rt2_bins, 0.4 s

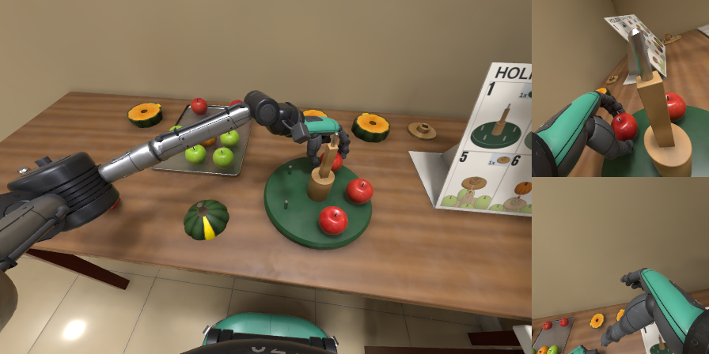R 517 -350 449, 33 71 -62, 91 -40 2, 96, tips 15 -12 123, 21 106 124, 4 106 125, -13 107 122, -28 104 102. L 494 -124 63, -10 -37 -92, -51 82 -27, 48, tips 15 -13 125, 24 -76 126, 6 -76 126, -10 -42 56, -22 -41 51. Base. Head 4 44. Camera 133 5 433, 62 5 -78, 7 -100 -1

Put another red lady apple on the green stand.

0 128 128 128 128 128 128 0 128 128 128 128 128 128 128 128 128 128 128 128 128 128 128 128 128 132 128 128 128 106 128 134 128 128 122 128 128 123 128 128 128 128 128 128 128 128 128 128 128 128
